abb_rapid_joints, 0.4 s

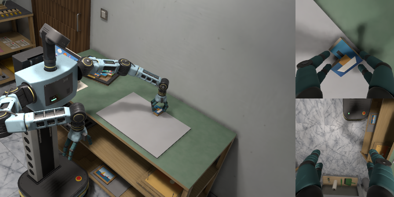R joints 113 48 -97 102 -73 96 144, 461 -191 291, 0 0 -100, 0 100 0, 112, tips 19 -66 131, 19 66 131, -19 66 131, -19 -66 131. L joints 62 69 -75 46 -89 75 17, 441 629 39, 0 0 -100, 76 65 0, 69, tips 18 42 131, 19 -42 131, -19 -42 131, -19 42 131. Torso joints 703. Base. Camera 1129 -823 1301, -39 71 -59, 81 57 15
T_ROB_R: MoveAbsJ [113.3,47.8,-97.4,101.9,-72.7,96.5,144.1], vmax, fine, tool0;
T_ROB_R: g_MoveTo 111.7;
T_ROB_R: Set_thumb [18.6,-65.9,131.2];
T_ROB_R: Set_index [18.6,65.7,131.2];
T_ROB_R: Set_middle [-18.6,65.7,131.2];
T_ROB_R: Set_ring [-18.6,-65.7,131.2];
T_ROB_L: MoveAbsJ [61.9,68.8,-74.8,45.8,-89.3,75.1,16.5], vmax, fine, tool0;
T_ROB_L: g_MoveTo 68.5;
T_ROB_L: Set_thumb [18.5,42.3,130.7];
T_ROB_L: Set_index [18.6,-42.4,130.7];
T_ROB_L: Set_middle [-18.6,-42.1,130.9];
T_ROB_L: Set_ring [-18.6,42.4,130.8];
Set_torso [703.0];
Set_base [0.0,0.0,0.0];

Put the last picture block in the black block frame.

T_ROB_L: MoveAbsJ [61.3,68.2,-74.8,45.0,-89.1,74.4,16.2], vmax, fine, tool0;
T_ROB_L: g_MoveTo 67.5;
T_ROB_L: Set_thumb [18.5,40.4,130.7];
T_ROB_L: Set_index [18.6,-40.6,130.7];
T_ROB_L: Set_middle [-18.6,-40.3,130.9];
T_ROB_L: Set_ring [-18.6,40.6,130.8];
Set_base [0.1,-0.1,0.0];
